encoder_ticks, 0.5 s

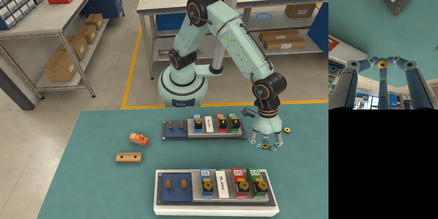R joints -32 17 95 -10 40 -62, 478 298 89, 28 16 -95, -18 98 12, 20, tips 0 -19 146, 15 8 146, -15 9 146. Torso joints 157. Base. Camera 857 -22 758, -65 -8 -76, -3 100 -8
1679,2236,3130,1938,2505,1342,20,0,-19,146,15,8,146,-15,9,146,157,0,0,2048

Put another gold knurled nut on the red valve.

1700,2095,3260,1939,2509,948,5,0,-12,143,5,3,141,-5,2,141,157,0,0,2048
